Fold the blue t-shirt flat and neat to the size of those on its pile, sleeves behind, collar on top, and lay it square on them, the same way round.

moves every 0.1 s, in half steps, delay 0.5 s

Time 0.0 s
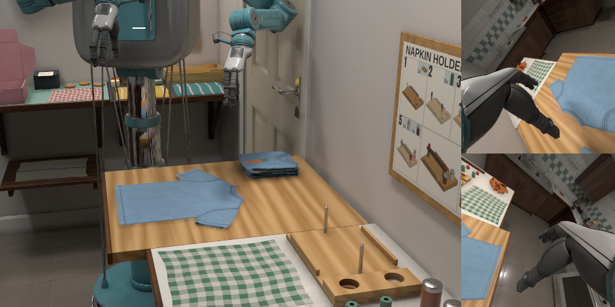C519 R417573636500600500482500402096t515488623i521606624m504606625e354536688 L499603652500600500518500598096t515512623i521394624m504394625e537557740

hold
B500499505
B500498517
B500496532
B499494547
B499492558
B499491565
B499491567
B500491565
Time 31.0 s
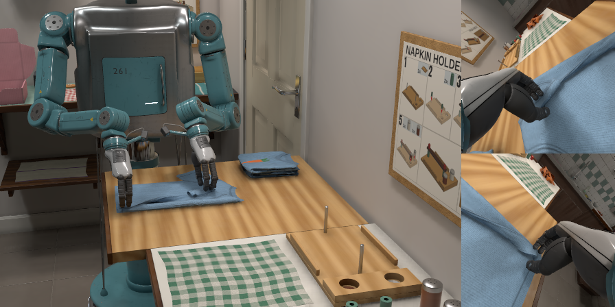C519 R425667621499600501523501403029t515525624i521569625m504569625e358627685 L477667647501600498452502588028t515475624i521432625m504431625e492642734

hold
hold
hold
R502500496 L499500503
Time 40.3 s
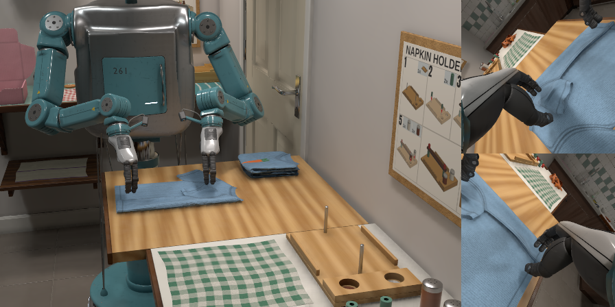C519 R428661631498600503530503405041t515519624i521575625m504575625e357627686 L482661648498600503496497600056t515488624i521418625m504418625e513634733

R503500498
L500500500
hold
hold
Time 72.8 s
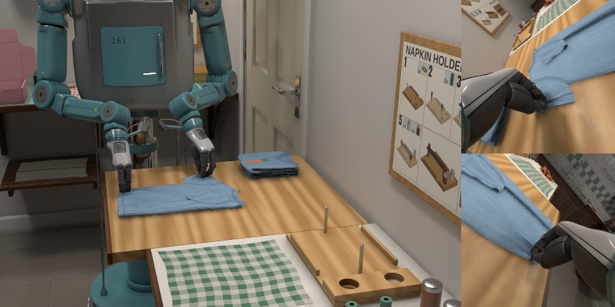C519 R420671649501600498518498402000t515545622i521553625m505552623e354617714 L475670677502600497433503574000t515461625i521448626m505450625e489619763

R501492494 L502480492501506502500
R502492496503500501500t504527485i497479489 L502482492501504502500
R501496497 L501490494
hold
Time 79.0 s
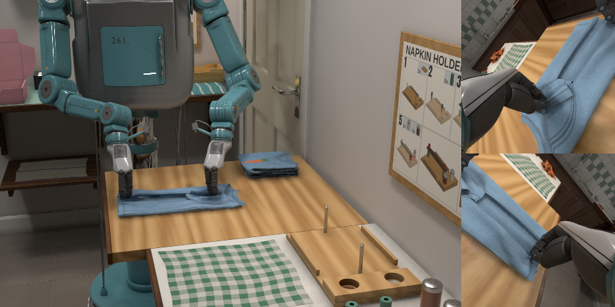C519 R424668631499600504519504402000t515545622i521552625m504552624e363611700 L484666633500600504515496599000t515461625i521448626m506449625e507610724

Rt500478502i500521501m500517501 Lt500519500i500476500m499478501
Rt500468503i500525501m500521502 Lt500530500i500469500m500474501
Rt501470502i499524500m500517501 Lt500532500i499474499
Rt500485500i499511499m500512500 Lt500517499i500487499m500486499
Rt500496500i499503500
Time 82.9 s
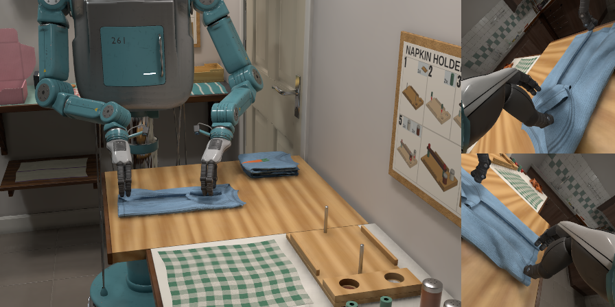C519 R423664632503599483518483403051t515514625i521579626m504579625e358615707 L482665634497599484520516597060t515491624i521416625m504416625e509612734

R498514501 L495500482
R498512497 L494500475
R500510493 L493500471
R503506486 L494500473
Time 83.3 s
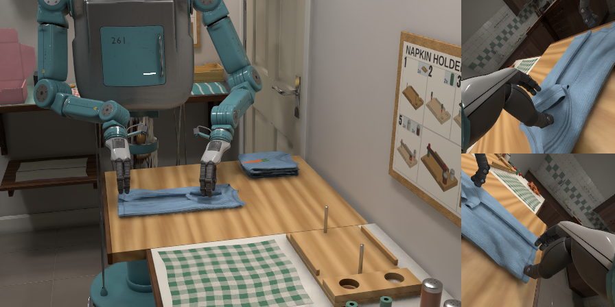C519 R422663633504598479518479404051t515514625i521579626m504579625e356616709 L481666634496598480520520596060t515491624i521416625m504416625e509612735

R506504480 L495500474
R506502480 L495500477
R504502481 L495500477
R504502483 L496500479
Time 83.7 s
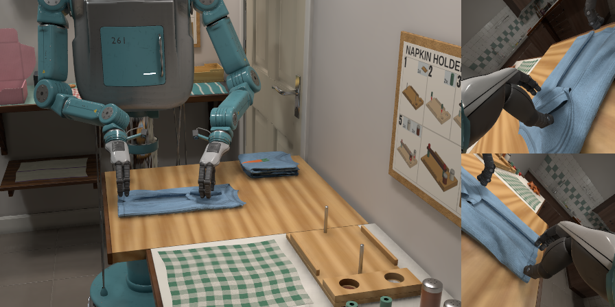C519 R422666633504598479518479404051t515514625i521579626m504579625e357616709 L480666630495598480520521596060t515491624i521416625m504416625e507612730

R504500483 L496500479
R504500483 L497500481
R504500483 L495500482
R503500486 L496500483
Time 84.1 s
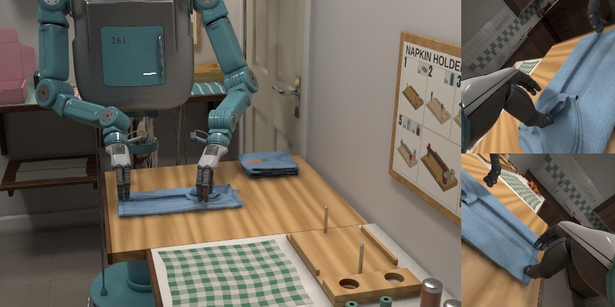C519 R423667629504598479518479404050t515514625i521579626m504579625e359614706 L479666625495598480520520596060t515491624i521416625m504416625e505611725

R503500486 L496498483
R503500486 L499498487
R504500488 L499498487
R503500491 L498500489
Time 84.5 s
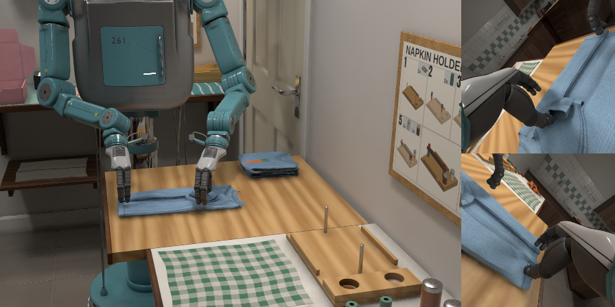C519 R424667625504598480518479404050t515514625i521579626m504579625e361613704 L479666620495598480520520596060t515491624i521416625m504416625e503610721

R502500492 L497500492
L498500494
hold
hold
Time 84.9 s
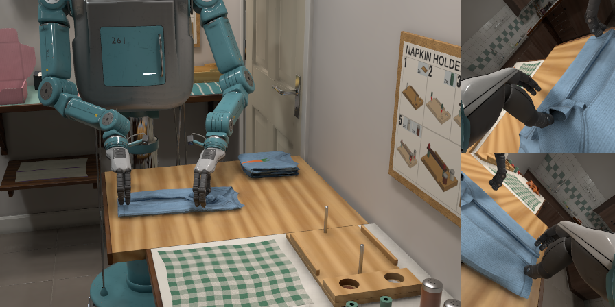C519 R425667622504598479518479404050t515514625i521579626m504579625e363612702 L478666617495598480520520596060t515491624i521416625m504416625e502609718

hold
R500498500 L501496502
R500494500 L501494502
R500490500 L502490503
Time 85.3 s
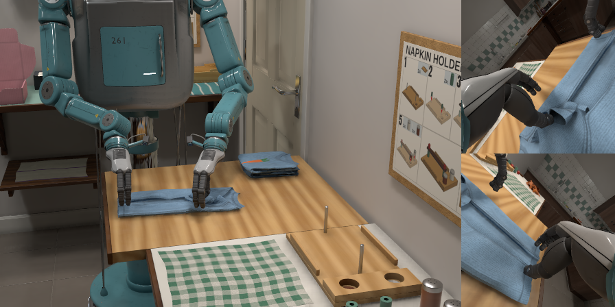C519 R425667621504598479518479404050t515514625i521579626m504579625e363612701 L477666615495598480520520596061t515491624i521416625m504416625e501609717

R500488500e493496493 L503488508
R500486500 L502486511
R499484498503500501500 L502484511
R500482500508500502500 L503482512506500498500
R499478503511500502500 L504480514512500497500
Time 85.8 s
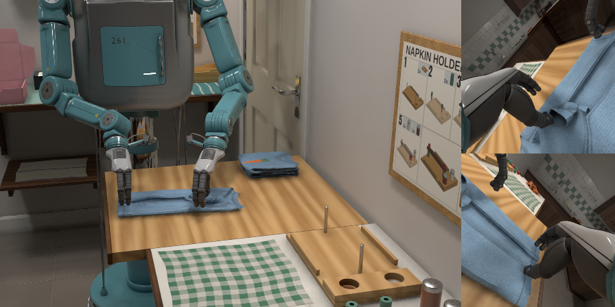C519 R425666621504598479518479404050t515514625i521579626m504579625e363612701 L477665616495598480520521596060t515491624i521416625m504416625e502609717

R499478506514500503500 L504478517514500496500
R499480506514500503500 L503480519512500497500
R500482507511500502500 L502482518511500498500
R498484508508500502500 L503484515511500498500
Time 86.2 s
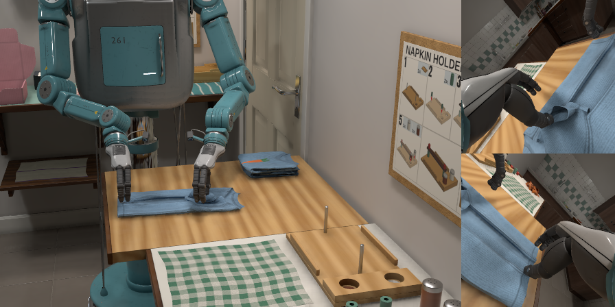C519 R425663621504598481518481404050t515514625i521579626m504579625e362611699 L478662618495598480520520596060t515491624i521416625m504416625e504609719

R499490506506500501500 L503490508
hold
hold
hold
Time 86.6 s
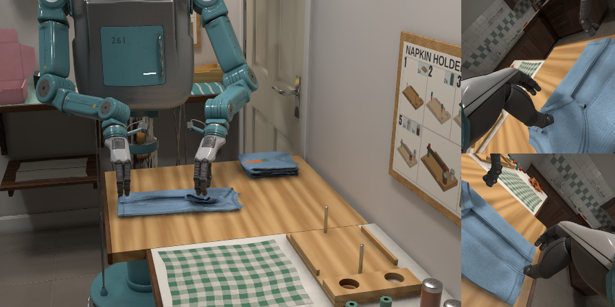C519 R424659622502599490518490402050t515514625i521579626m504579625e362609697 L479657622498599489520511597060t515491624i521416625m504416625e506608720

B499502496
B498506486
B496513470
L501500502 B494520455
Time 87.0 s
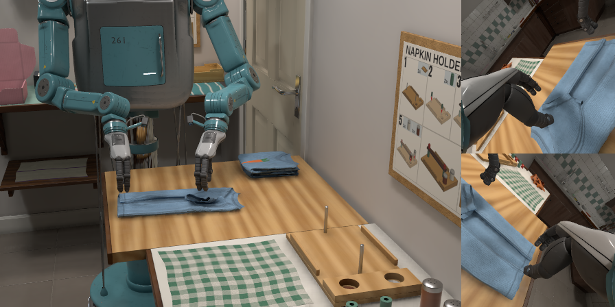C519 R424657624501600493519493402050t515514625i521579626m504579625e362609697 L479656623499600493520507598060t515491624i521416625m504416625e507608719

B492526444
B491529436
B491531432
B491531431
B491529435
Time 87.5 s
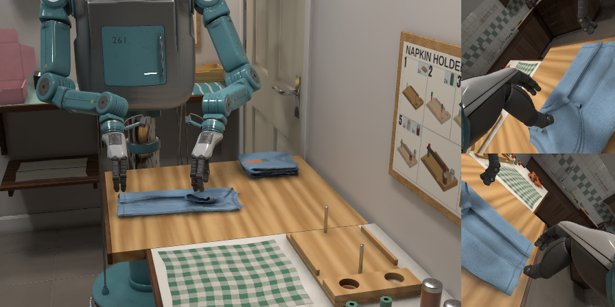C519 R420657625501600493512493401050t515514625i521579626m504579625e363609704 L474656621498600493526507596060t515491624i521416625m504416625e508608714

B492526442
B494521453
B496515466
B497508481
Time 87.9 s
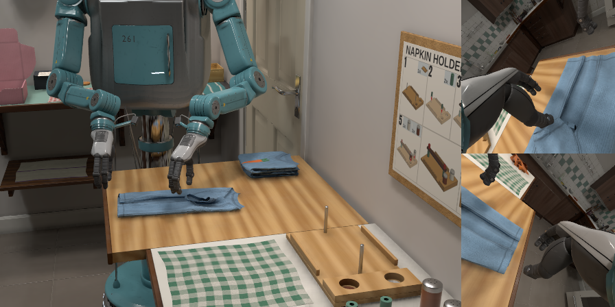C519 R407657632499600493492493401050t515514625i521579626m504579625e367609721 L460656617497600494545507589060t515491624i521416625m504416625e512608701

hold
hold
hold
hold
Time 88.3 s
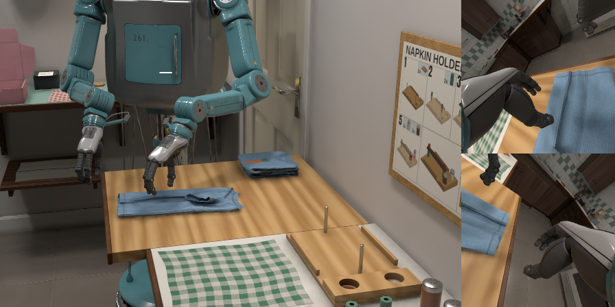C519 R398657639498600493476493403050t515514625i521579626m504579625e372609732 L448656616496600494559507580060t515491624i521416625m504416625e512608691

hold
hold
hold
hold
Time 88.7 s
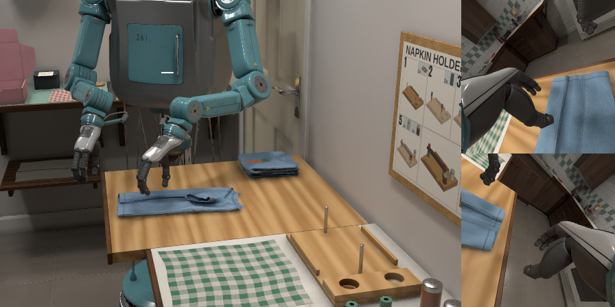C519 R396657640498600493474493404050t515514625i521579626m504579625e372609733 L446655616496600494561507579060t515491624i521416625m504416625e512608690

R500498500 L500498500
Re497512499 Le503510498
Re494520499 Le504518495
Re493526497 Le506524494
Re492528495 Le507526493
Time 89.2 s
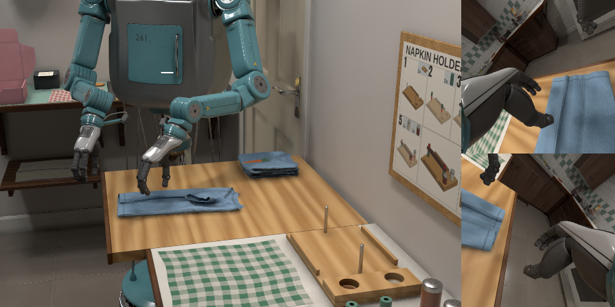C519 R397657640498600493474493404050t515514625i521579626m504579625e372609733 L446656616496600494561507579060t515491624i521416625m504416625e512608690

Re493532493 L500498500e506530491
Re492536491 Le505534490
R500498500e492538491 Le506536487
Re494540490 Le506536487
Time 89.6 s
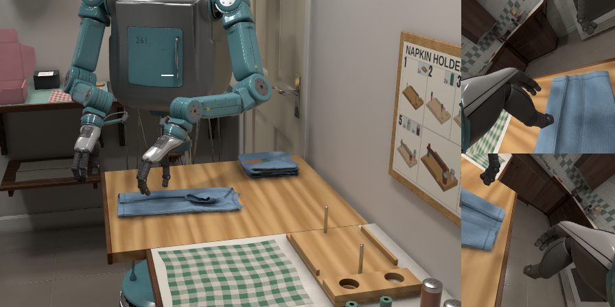C519 R397657640498600493474493404050t515514625i521579626m504579625e372613733 L446655616496600494561507579060t515491624i521416625m504416625e513611690

Re494538487 Le505536485
Re494538487 Le505536485
Re496538486 Le504536483
Re495538484 Le504536483
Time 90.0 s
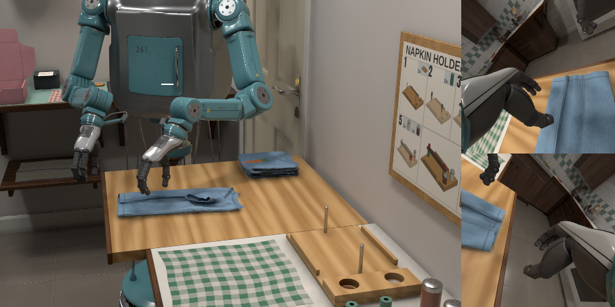C519 R397657640498600493474493404050t515514625i521579626m504579625e370620731 L446655616496600494561507579060t515491624i521416625m504416625e515618688

Re496538483 Le501536483
R500500500e496534483 Le501532483
Re497530485 Le500528486
R500502500e499524487 L500502500e500522488
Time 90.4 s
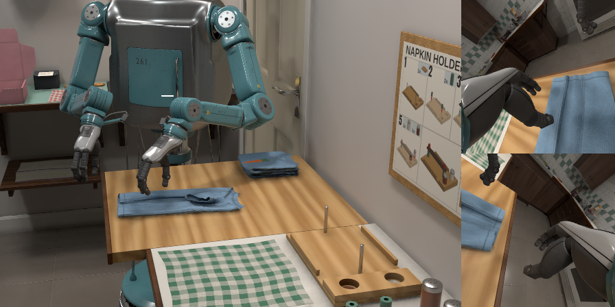C519 R397657640498600493474493404050t515514625i521579626m504579625e369628729 L446655616496600494561507579060t515491624i521416625m504416625e515626685

Re499518491 Le499518491
hold
R500502500e500508496 L500502500e500508496
L500502500
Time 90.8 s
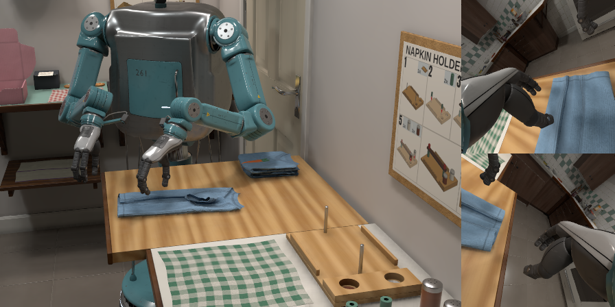C519 R397657640498600493474493404050t515514625i521579626m504579625e368636725 L446655616496600494561507579060t515491624i521416625m504416625e516633681

hold
hold
hold
R506500501499504498500t500503500i500498500m500499500 L498502497500506500500t500497500i500502500m500502500
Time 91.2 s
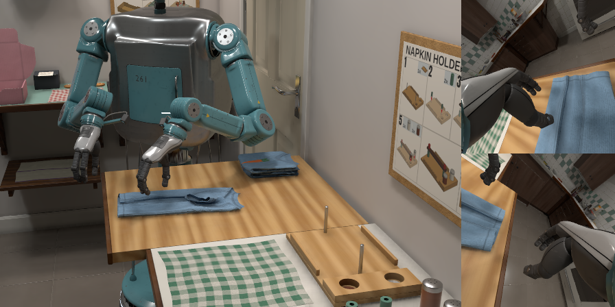C519 R397657640498600493474493404050t515514625i521579626m504579625e368638724 L446655616496600494561507579060t515491624i521416625m504416625e516635680

R510498505501510497500t500507500i500495500m500495500 L496500493503512501500t500492500i500507500m500507500
R516496506501512497500i500495500 L496500491503516501500t500487500i500512500m500512500
R518496505500514496500t500505500i500495500m500495500 L494498490503518501500t500488500i500512500m500512500
R519496504500516496500t500504500i500494500m500495500 L491500489503520501500t500496500i500503500m500501500
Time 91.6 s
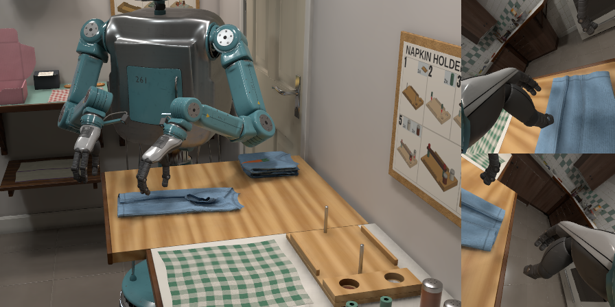C519 R397657640498600493474493404050t515514625i521579626m504579625e368639724 L446655616496600494561507579060t515491624i521416625m504416625e516636680

R520498506500518496500t500501500i500499500m501500500 L490498488503522501500t501486497i500509498m500505498
R522498505500518496500t500509499i500494499m500498500e518496491 L490500488503524501500t500498500i500502500m500503500
R524498504500518496500t500502500i500499500m500498500e506490484 L488500489503526501500t500494499i500506499m500504499
R524498501500520496500t500506499i500495499e504486481 L486500490506526501500t501486496i500511497m500507498
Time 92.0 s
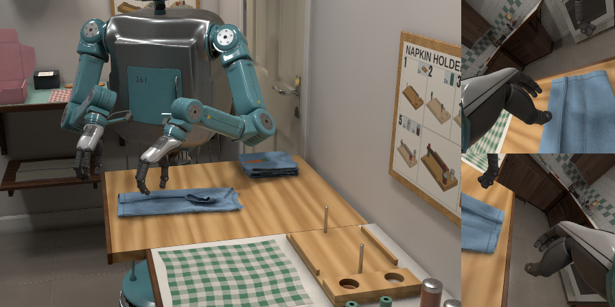C519 R400656641500600493466493406039t515520625i521574626m504574625e371639723 L445655614495600497569506572038t515480624i521427626m504427626e516634677

R526498500498522494500t500498500i500501500e508486478 L486500493506526501500t500503501i500498501m500500501
R526498500498522494500e510484479 L487500494504528502500
R525498498498520494500e512484478 L485500495503528501500
R527500497500522496500e515482476 L483500496504528500500
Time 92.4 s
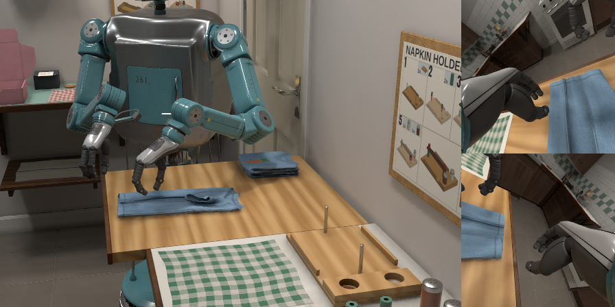C519 R404655642502600493454494412029t515526624i521569625m504571625e375639721 L443655612494600500580505559027t515473624i521432625m504430625e514630673

R527502494500522496500t500499500e517480475 L483502499503528498500t500502500
R526502493501522497500e519478474 L481502500502528499500
R525502491501522497500e520476475 L481502500502528499500
R525502491501520497500e522476474 L479504501503528498500
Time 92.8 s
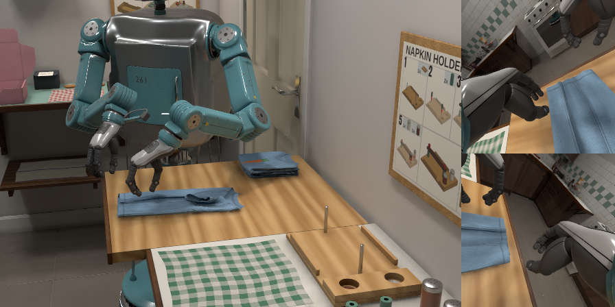C519 R410655642505599491440496420030t515525624i521569625m504570625e377635717 L440655611494600504591504542029t515474624i521431626m504431626e510627668

R524504489500520496500e521476477 L479506501502526499500
R521506489500520496500e523478480 L481506503502524499500
R521504489501518497500e528480484 L481504503502522499500
R519506488499516498500e528482484 L482506502501520497500
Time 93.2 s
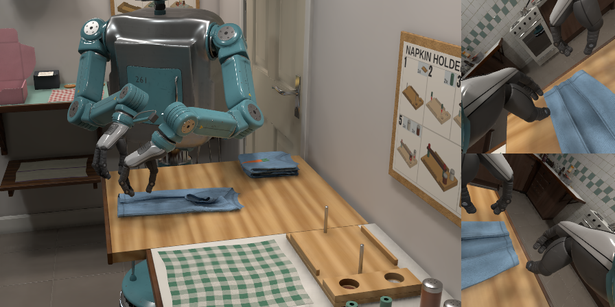C519 R415655640506599490428497431031t515524624i521570625m504570625e381631711 L436655611496600507597502522031t515476624i521430626m504431626e504623664

R519506488499514498500e525482487 L482506502502520499500
R517506489499512498500e523482488 L485504503502518499500
R513504491499510498500e520484490 L487502501502514499500
R507502496500506500500e510490494 L494502502
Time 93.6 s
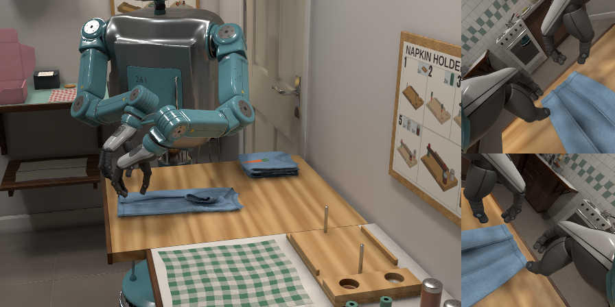C519 R420656638507599489418499442031t515524624i521570625m504570625e386626707 L432656611499600509600501504031t515476624i521430626m504431626e498619661

L497500502500502500500
hold
hold
hold
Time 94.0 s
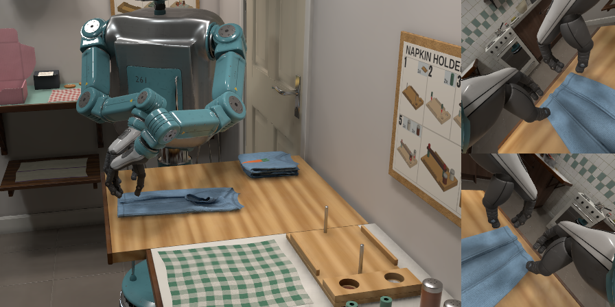C519 R424658635507599488413500450031t515524624i521570625m504570625e391622705 L428658612501599510600500491031t515476624i521430626m504431626e492616659

R500506500 L501506497
R502512499e496498498 L501514497
R502518499e495496496 L502518499
R499520498e496496498 L502520499501500502500
R500522500498502501500e497498499 L502522499499500503500
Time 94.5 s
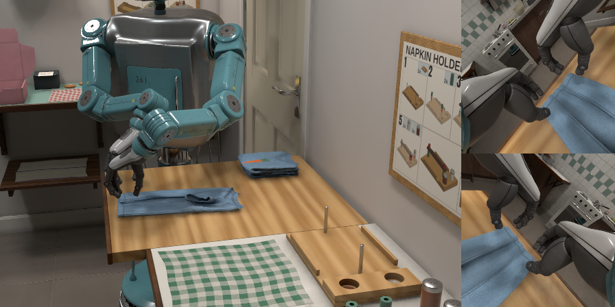C519 R424657635506599488413500451031t515524624i521570625m504570625e391622704 L428658612501599510600500490031t515476624i521430626m504431626e491616659

R503522501e499498498 L502524499
R502522499e499500498 L502524499
R500522500501500502500e499498498 L501520497501500502500
R500518500499500503500e499498498 L500518500
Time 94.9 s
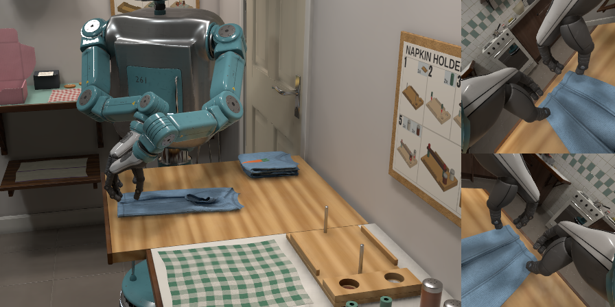C519 R424661635506599488413499451031t515524624i521570625m504570625e391621704 L428661612501599511600501490031t515476624i521430626m504431626e491616659

R502514499e498496497 L500514500
R502512499e498496497 L500514500
R500510500e496494498 L500510500498500501500
R498510501e496494498 L500508500
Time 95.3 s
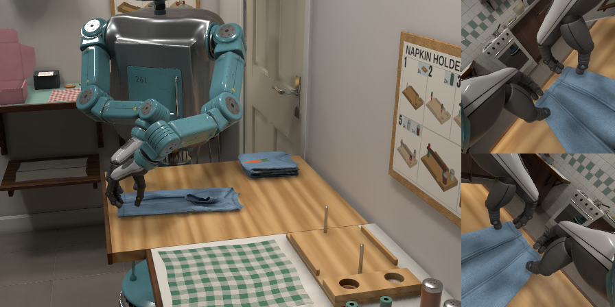C519 R424666635505599487412498452031t515524624i521570625m504570625e391621703 L429666611499599511600502490031t515476624i521430626m504431626e490617660

R500510500e495494496 L502510499
R500510500e497496495 L500510500
R500508500e498496497 L500510500m500499499
R500508500
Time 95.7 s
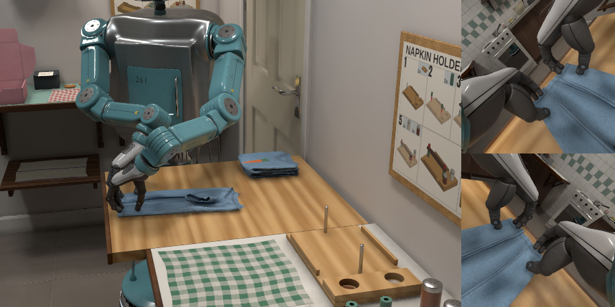C519 R424668635504599487412497452031t515524624i521570625m504570625e390620703 L428668611499599511599502490031t515476624i521430626m504431626e490618661

Li500500499
Rm500501501 Lm500499501
hold
Lt500499500
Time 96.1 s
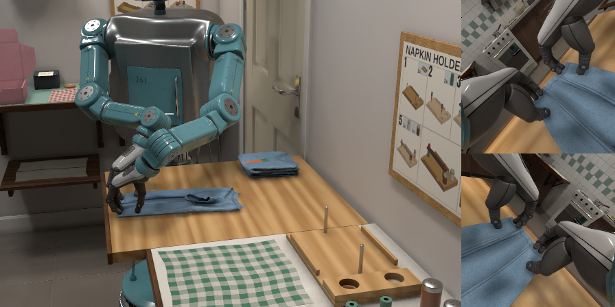C519 R424670635504599486412497452031t515524624i521570625m504569625e390619702 L428670611498599510599503490031t515477624i521430626m504431625e489618661

Rt500504500i500496500m500497501 Lt500495500i500503500m500504500
R503506501e501496497 L504508500
R506506501t500504500i500496500m500496500e500492496 L507508500t500495500i500503500m500504500
R507506500t500504500i500496500m500496500e501492494 L508508502t500495500i500503501m500504501
R507506500i500496500e502494496 L507508503i500503501
R507506500t500504500i500496500m500497501e502492496 L507508503t500496500i500505500m500504500
R507506500t500504500i500496500m500497501e502492496 L508508502t500496500i500507500m500505500
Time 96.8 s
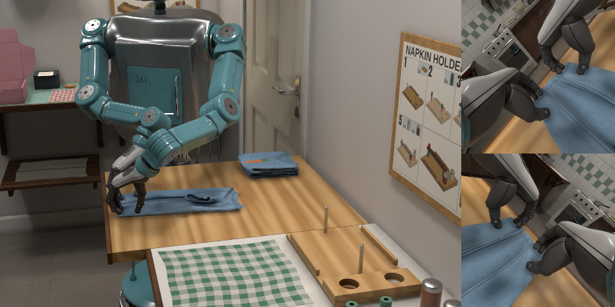C519 R424670635504599486412497452027t515526624i521568625m504568625e390618701 L428670611498599510600503490028t515475624i521432625m504433625e489618661

R508506502t500504500i500496500m500497501e502492496 L509508503t500496500i500506500
R508506502t500504500i500495500m500496501 L509508503t500496500i500506500m500504501
R508506502t500504500i500495500m500496501 L508508502t500495500i500507499m500504500
R508506502t500504500i500495500m500496500 L508508502t500495500i500507499m500505500
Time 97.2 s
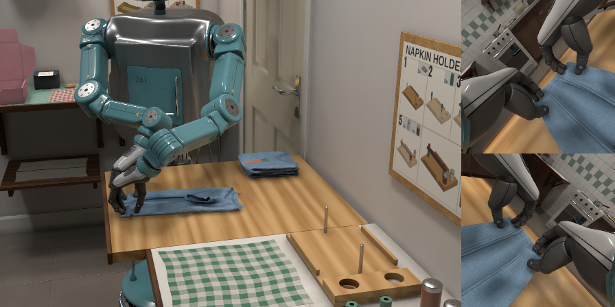C519 R425670635504599486412497452019t515530624i521563625m504564624e390616700 L429670611498600510599503490019t515470624i521435626m504437625e491619661

R507506500t500504500i500494500m500496500 L510510501t500495500i500507500m500505500
R507508500t500505500i500494500m500496501 L508510502t501494499i500506499m500505500
Rt500506500i500493499m500501501 Lt501493499i500508498m500501499
Rt500507499i500493498 L506510501t501491497m500503498
